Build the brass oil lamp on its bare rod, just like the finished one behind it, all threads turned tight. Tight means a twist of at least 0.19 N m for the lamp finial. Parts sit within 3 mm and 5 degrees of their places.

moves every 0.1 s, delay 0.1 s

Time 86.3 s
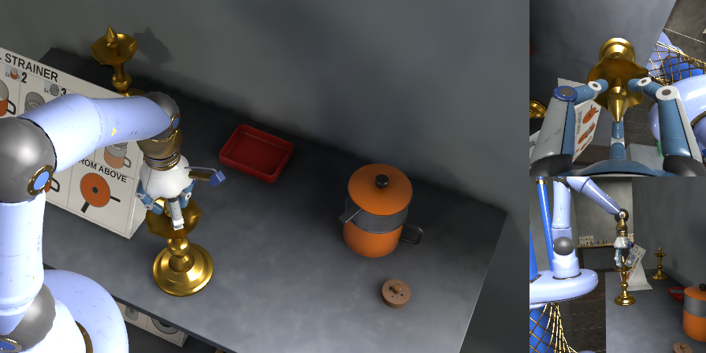C552 R453768440500600499434499425034t500475647i522512646m478513647e424658381

R500500500500505500500t500505500i496498500m505497500
R500500500500505500500t500505500m505497500
R500500500500506500500t500505500i496498500m505497499
R500500500500507500500t500505500i496498500m505497499
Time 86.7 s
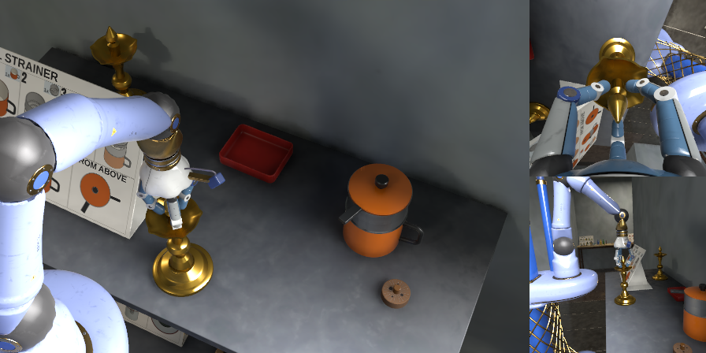C552 R453768440500600499429499430024t500480647i518510646m483510647e424658381

R500500500500509500500t500500499i496498500m501500500
R500501500500516500500t500502499i499500500m501499499
R500501500500525500500t500507497i493496496m508495496
R500501500500539500500t500512496i488494494m513492493
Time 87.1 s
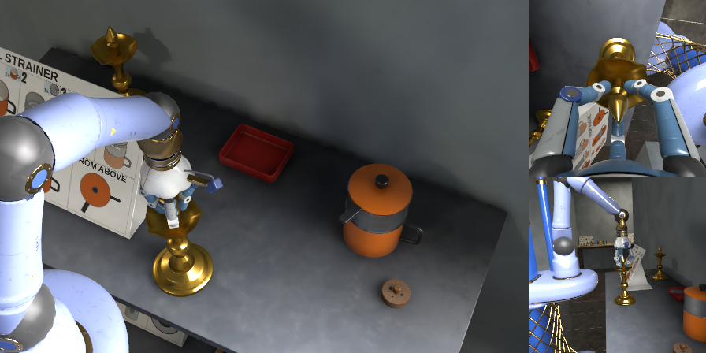C552 R453769440500600500415499448021t500482646i516509647m484510647e423658382

R500500500500552500500t500512495i486493492m515490492
R500500500499558500500t500512494i484493491m515489491
R500500500499560499500t500513494i482492491m517487490
R500499500499560499500i482493491
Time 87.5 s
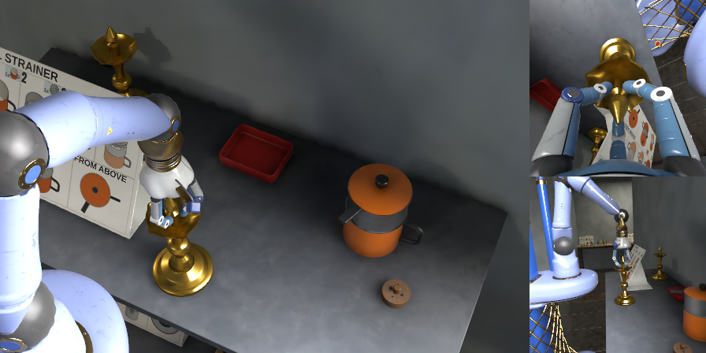C552 R453769440500600500403500524019t500483646i516508646m485510646e421658383

R500499500500560500500
R500500500500561500500
R500500500500560500500
R500500500499560500500
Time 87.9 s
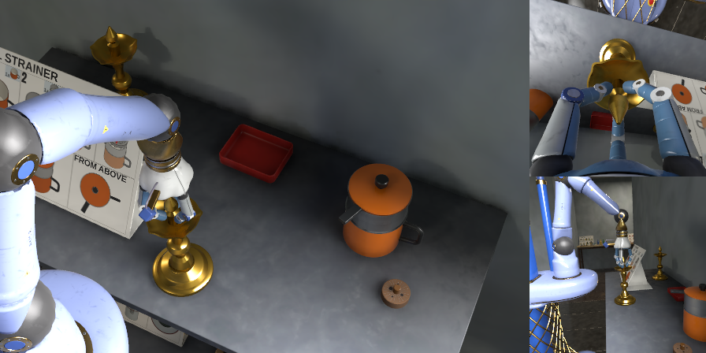C552 R453769439500600500446500584019t500483646i516508646m485510646e419658384

R500500500499560500500
R500500500500561500500
R501500500500560499500
R501500500499560499500i482494491m516487490
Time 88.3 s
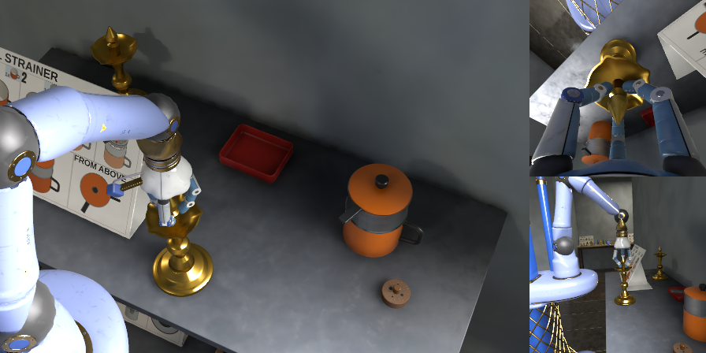C552 R453769440500600500530500596019t500483646i516508646m485510646e418658385

R501500500499559500500e502501499
R501500500500560500500
R501500499500561500500
R501500500500560499500
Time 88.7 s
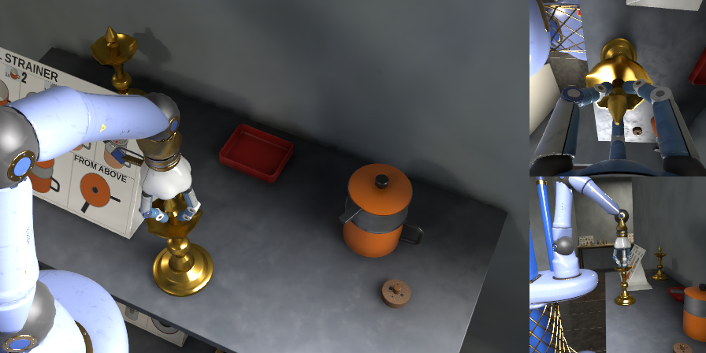C552 R453769440500600500592501540019t500483646i516508646m485509646e418658385

R501500499500560499500i481495491
R501500499500560499500
R501500499499560500500
R501500499499560500500
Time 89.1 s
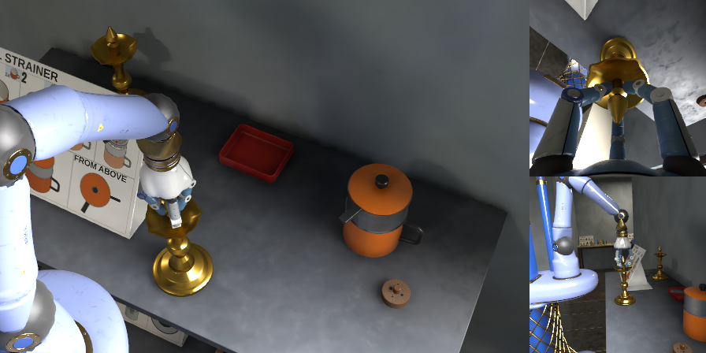C552 R453769440500600500585500448019t500483646i515508646m485509646e417658386

R500500499500561499500
R500500499500560499500
R500500499500561500500
R500500499499560500500
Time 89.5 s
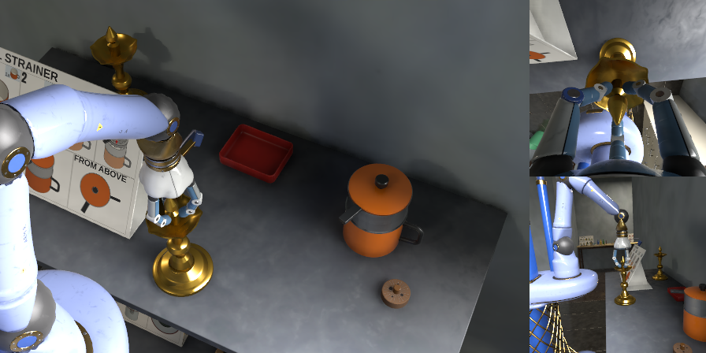C552 R453769440499600500515500401019t500483646i515508646m484509646e417658386

R500500499499556499500
R500500499499537499500
hold
hold
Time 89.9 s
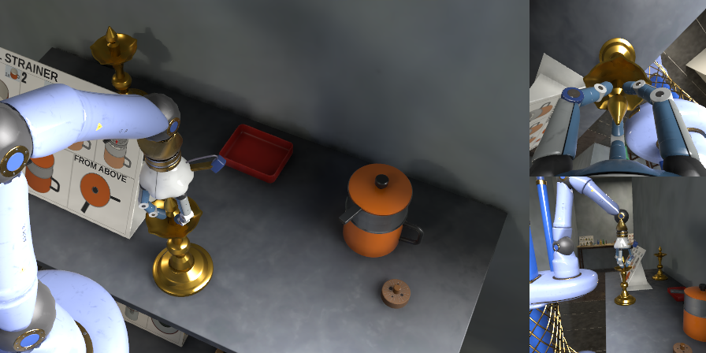C552 R453769440500600500462500407019t500483646i514508646m484508646e416658387

hold
R499500499500498500500t500507497i491497496m509494495
R499500499500496500500t500501500i500499500m501500500
R499500499500494500500t500499500i501500500m499500500
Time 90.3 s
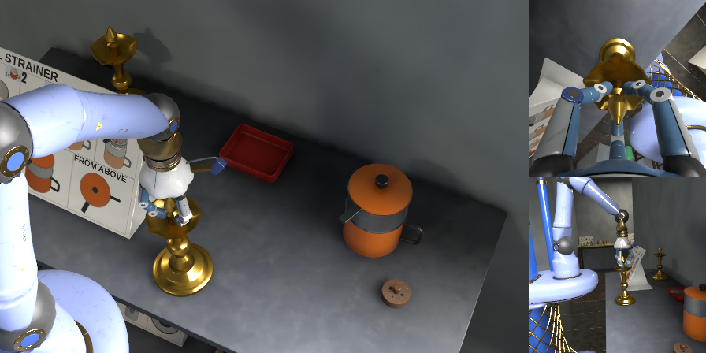C552 R453769440500600500464500407020t500482647i515508646m483508647e416658387

R499500500500493500500t500499500i501501500m499501500
R500500500500490500500t500499499i501501499m499501499
R500500500500483501500t500498499i502502499m498502499
R500500500500466501500t500495499i505503500m496503500
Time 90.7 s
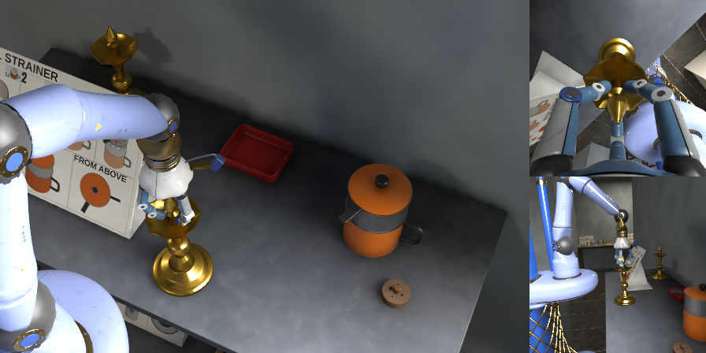C552 R453769440500600500476500403024t500479647i517509646m482509646e416658387

R500500500500449500500t500495500e504500498
R500500500501441500500t500497500
R500500500501439501500
R500500500500438501500
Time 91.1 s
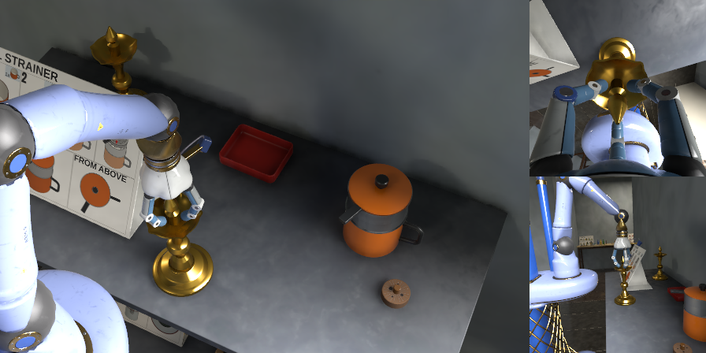C552 R453769440500600500555500417034t500475646i521512646m478512647e417658386

R500499500500438500500
R500499500500439500500
R500499500500440501500
R501500500500439501500
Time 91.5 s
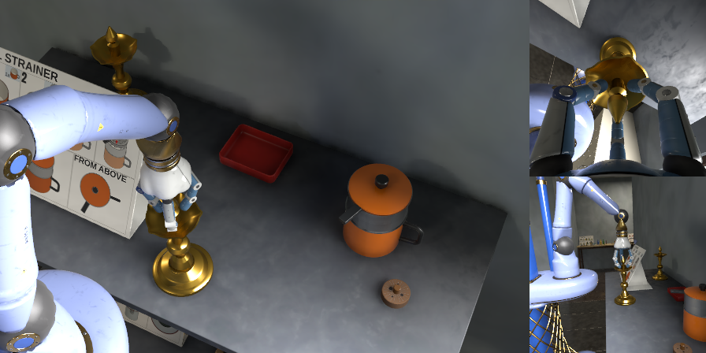C552 R453769440500600500598500479034t500475646i521512646m478512647e418658386

R501500500501438501500
R500500500501439501500
R500499500500440500500
R500499500500439500500
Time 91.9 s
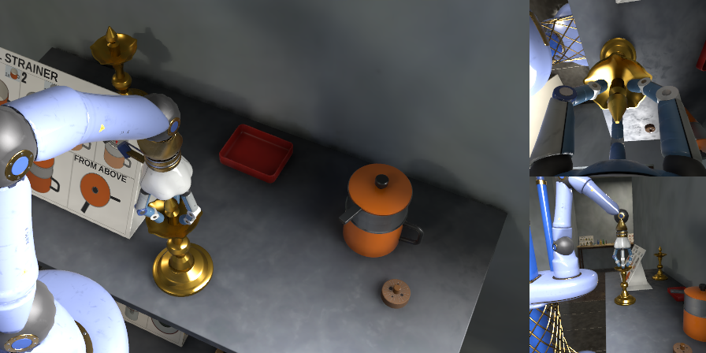C552 R453769440500600500572500570034t500475646i521512646m478512647e418658385

R500499500500438501500
R500500500500439501500e505500497
R500500500500440500500
R500500500501439500500
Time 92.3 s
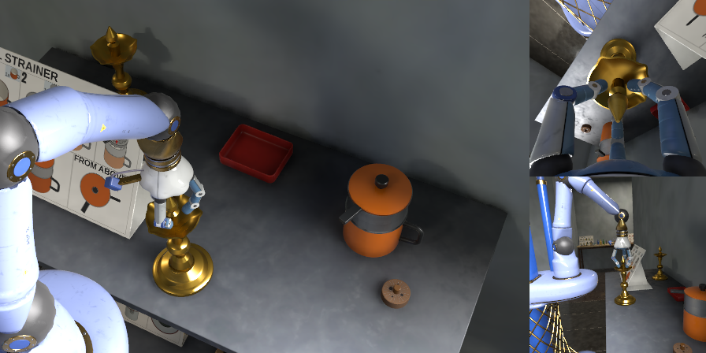C552 R453769440500600500491500600034t500475646i521512646m478512647e419658384

R500499500501439500500
R500499500500439500500
R500499500500439500500
R500500500500438501500
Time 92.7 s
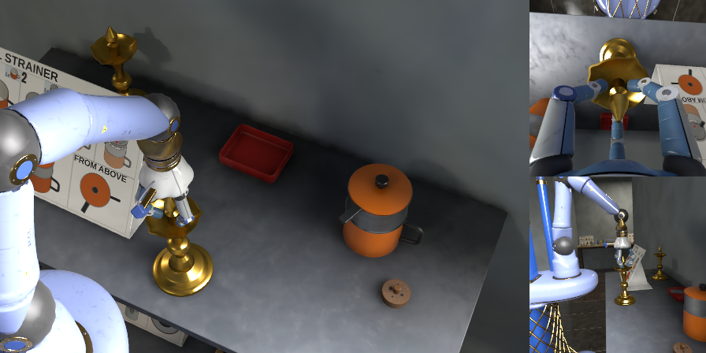C552 R453768440500600500424500565034t500475646i521512646m478512647e420658384

R500500500500439501500e506501496
R500500500500439500500
R500499500501439500500
R499499500501438500500
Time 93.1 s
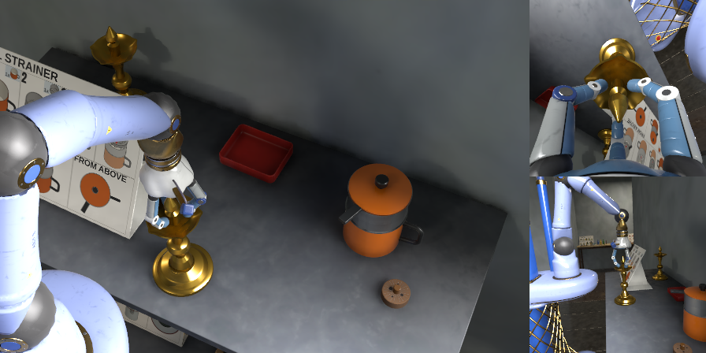C552 R453768440500600499402500483034t500475646i521512646m478512647e422658382

R500500500501443500500e507501495
R500500500500463500500
hold
R500500500
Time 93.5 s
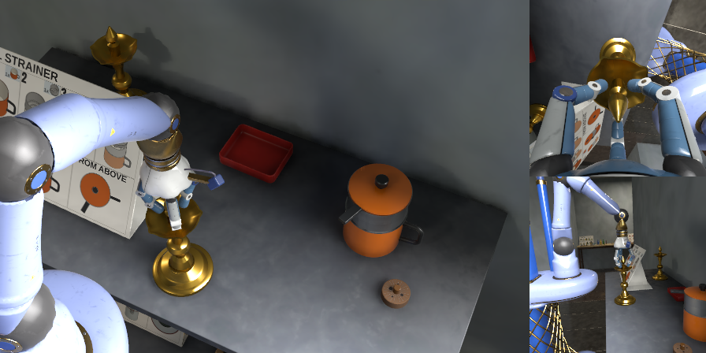C552 R453768440500600500433500426034t500475646i521512646m478512647e424658381

hold
Rt500502500i498499500m503499500
R500500499500502500500t500504500i496498500m504498500
R499500499500504500500t500504500m504498500
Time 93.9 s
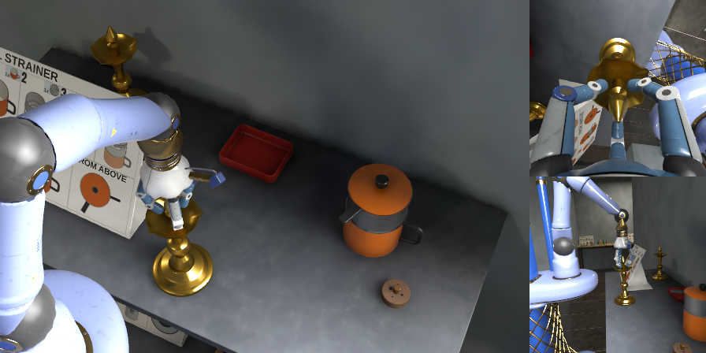C552 R453768440500600500433500426032t500476646i521512646m479512647e424658381

R500501499500505500500t500504500i496498500m504498500
R500501500500506500500t500504500i496498500m504498500
R500501500500507500500t500504500i496498500m501500500
R500501500500509500500t500499500i496498500
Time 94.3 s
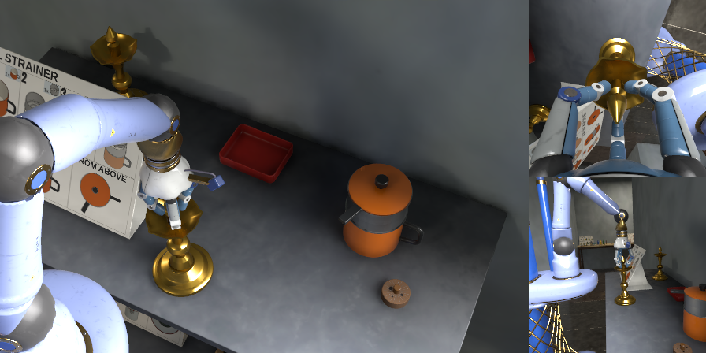C552 R453769439500600500426500433023t500481647i516509647m483510647e423658381

R500501500500516500500t500504498i495497498m506496497
R500501500500525500500t500511495i487492493m516490492
R500501500500539500500t500515493i483491489m519488489
R500500500499551500500t500515493i482491489m519487489
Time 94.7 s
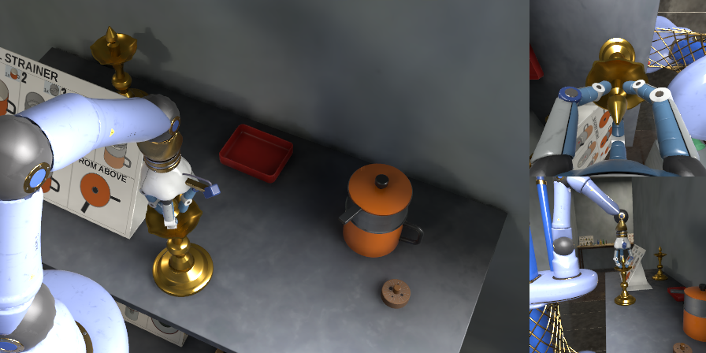C552 R453769439500600500411500455020t500481646i515508646m484510646e422658382

R500500500499558500500
R500500500500559499500t500516492i480490488m521486487
R500500499500559499500t500518490i477489485m523485485
R500500499499559500500t500519490i476488484m523485484
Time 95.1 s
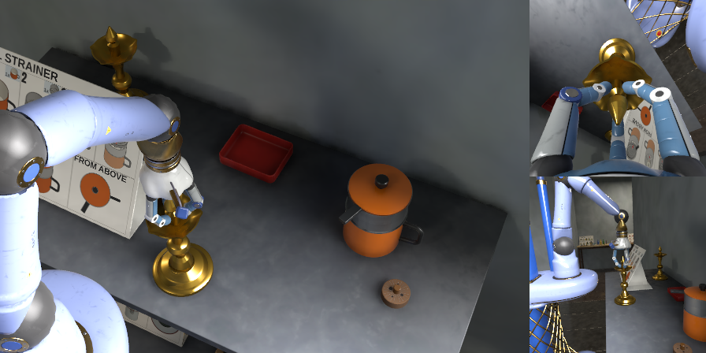C552 R453769440500600500406500535019t500482646i515508646m485509646e420658384

R501500499499558500500
R500500499500559500500m524485484
R500500499500558500500
R500500499499558500500
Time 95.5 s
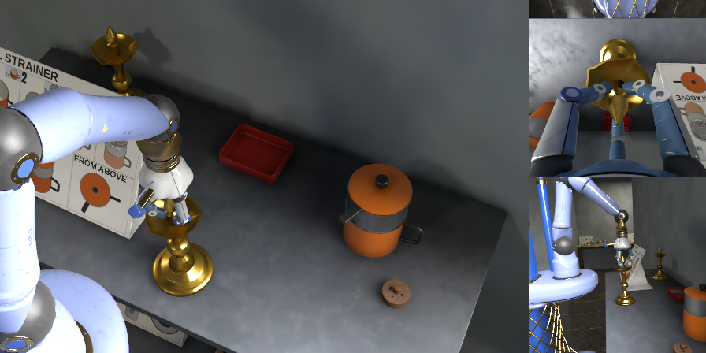C552 R453769440500600500473500596019t500483645i515508646m485509646e419658385

R500500499499559500500
R500500499500559500500
R500500499500559500500
R500500499499559500500
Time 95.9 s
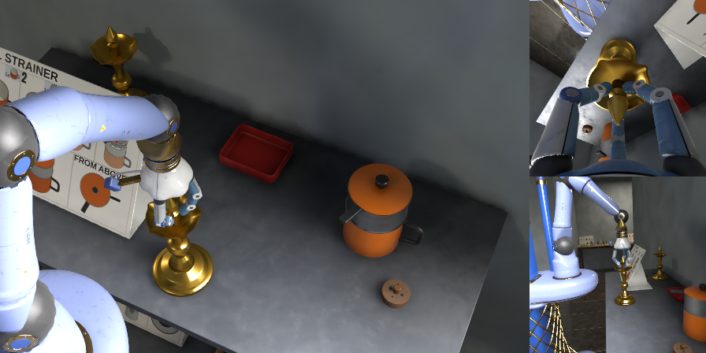C552 R453769440500600500545500589019t500483645i515508646m485510646e418658385

R500500499499558500500
R500500499499559499500m522483485
R500500499500558499500e502500499
R500500499500556500500i473492484m519480485
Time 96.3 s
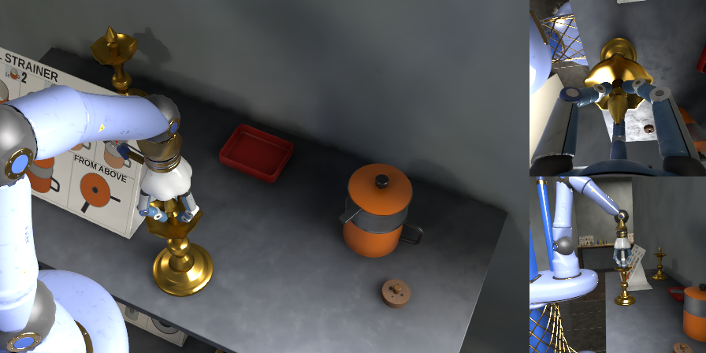C552 R453769440500600500596500526018t500483645i517504645m488512646e418658386

R500500499500536500500i472495484m517478485
R500500499500514500500i471497485
Ri471498485m515476486
hold
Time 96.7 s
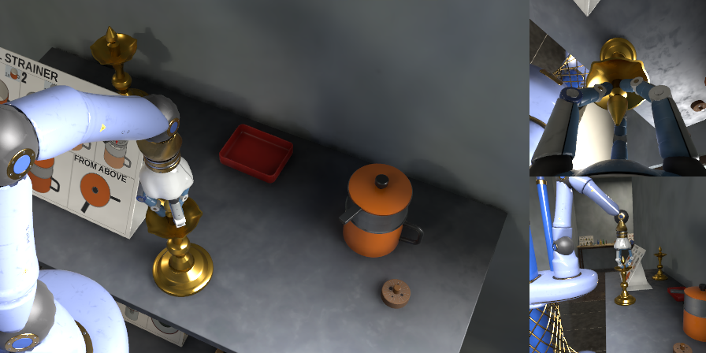C552 R453769440500600500599500484018t500483645i517503645m489513645e418658386

R500500499499503500500i470499484m515475485
R500500499499517500500
R500500499500533500500t501518491i470500484m514474485
R500500499500541500500
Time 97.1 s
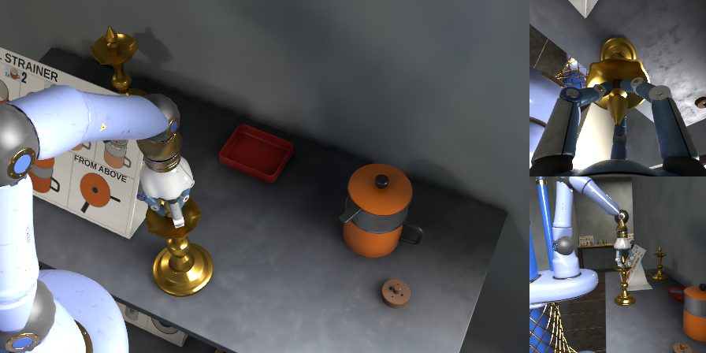C552 R453769440500600500595500468018t500483645i517503645m489512646e418658386

R500500499500542500500t501518490i469502484m514473484
R500500499500543500500
R500500498500540499500t501518491i470504485m514471484
R499500498499527500500
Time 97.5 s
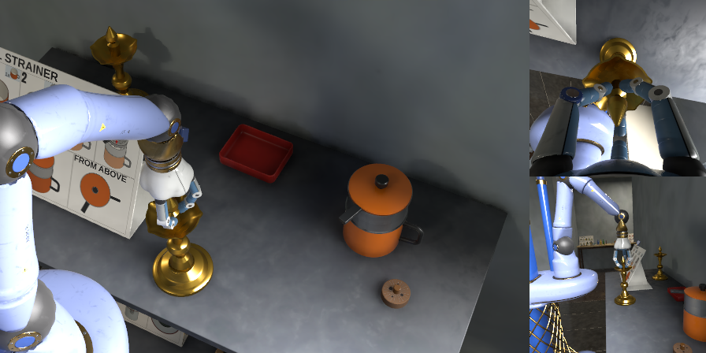C552 R453769440500600500561500421018t500483645i516502645m488513646e418658386

Rt501518490i469506485m513470483
R500500498500503500500t501518490i469507485
Rt501518490
Rt501518490
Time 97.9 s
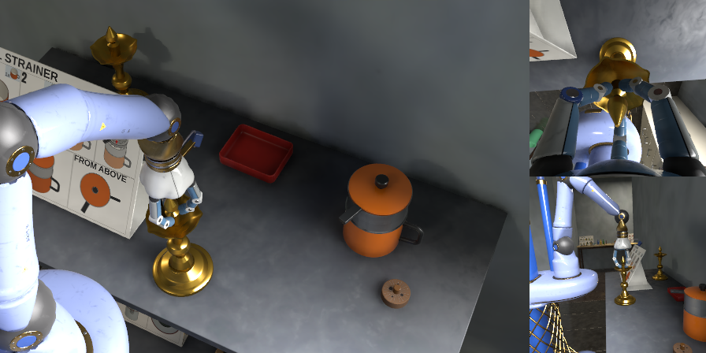C552 R453769440500600500548500412018t500483645i516501645m488513646e418658386

R499499498t501514493i476503489m513477487
R499498498t500505498i493500497m505493497
R499496498t500499500i500501500m499500500
R500494498t500499500i500502500m498500500
R500492499t500499500i500502500m497500500
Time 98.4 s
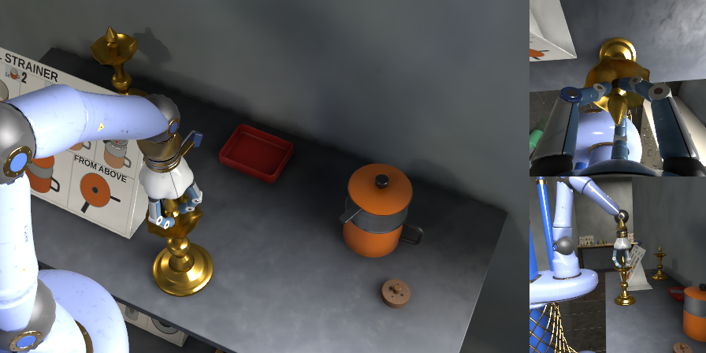C552 R453768440500600500547500412023t500480646i520501645m487514646e417657386

R500484499t500499500i500502500m498501500
R500474500500499500500t500495499i503505500m494502500
R499466500500493497500t500488500i509511501m488504501
R496463499500486495500t500483500i513514501m484505501
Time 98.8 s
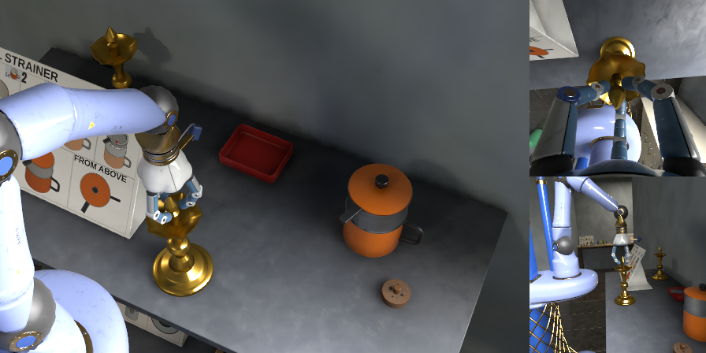C552 R453759439501600500550499414033t500474646i523507646m481516646e410656383

R490465498499477492500t500486501i512513501m485505501
R485471497498470489500m490503500
R478480496497467488500
R472487495497468488500
